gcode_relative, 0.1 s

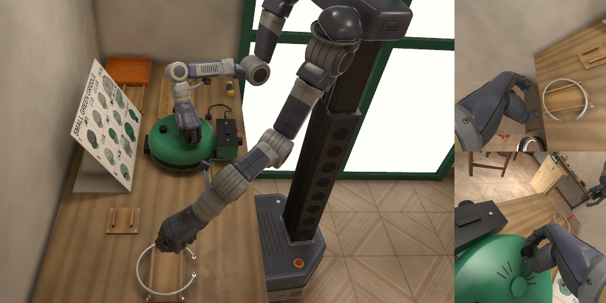R 414 29 124, 1 0 -100, -28 96 -1, 19, tips 14 28 124, 24 63 126, 6 62 125, -10 43 56, -22 42 51. L 501 504 208, 0 0 -100, -99 -16 0, 42, tips 15 -18 124, 23 -75 126, 6 -75 125, -10 -40 66, -21 -39 60. Base. Camera 548 1085 1092, -18 -70 -69, -98 17 8

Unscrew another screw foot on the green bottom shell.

T1 G91 G1 X-0.1 Y-0.4 Z-0.1 A0.1 B0.1 C10.6 S4.7
T2 G91 G1 X0.0 Y0.0 Z0.0 A0.0 B0.0 C0.0 S42.0
